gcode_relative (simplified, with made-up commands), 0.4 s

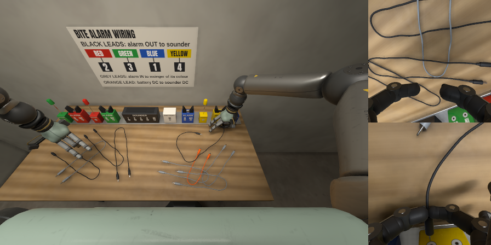R 573 -242 43, -5 6 -100, -2 100 6, 0, tips 0 -11 129, 23 83 143, 0 5 131, -23 78 145. L 427 521 128, 8 -13 -99, 64 77 -5, 23, tips 0 22 129, 23 -101 131, 0 -19 131, -23 -101 131. Base. Head 0 52. Camera 130 2 661, 62 0 -79, 0 -100 0

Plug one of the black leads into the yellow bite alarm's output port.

T1 G91 G1 X16.3 Y-0.4 Z-2.9
T1 M100 (index) 0.0 -0.4 -0.4
T2 G91 G1 X-0.1 Y0.0 Z-0.2
